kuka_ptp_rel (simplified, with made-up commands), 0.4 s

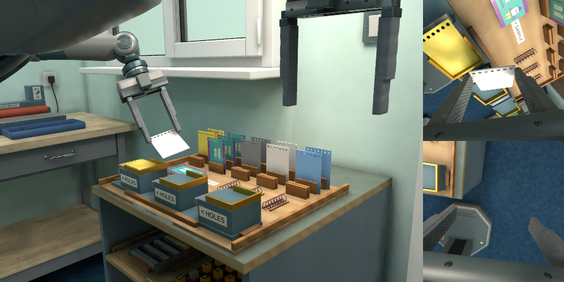R joints 121 46 -107 114 -69 87 -115, 529 -233 290, 0 0 -100, 0 -100 0, 128. L joints 92 61 -95 99 113 -67 100, 611 293 159, 6 -49 -87, 92 -31 23, 74. Torso joints 705. Base. Camera 42 -500 360, 67 71 -23, 72 -69 -3

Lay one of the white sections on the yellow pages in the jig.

R: PTP_REL {A1 -0.05, A2 0.01, A3 -0.02, A4 -0.09, A5 -0.02, A6 -0.01, A7 -0.09}
L: PTP_REL {A1 -7.11, A2 6.30, A3 -0.92, A4 -6.51, A5 13.52, A6 -0.38, A7 -5.33}
L: GRIP(71.5)
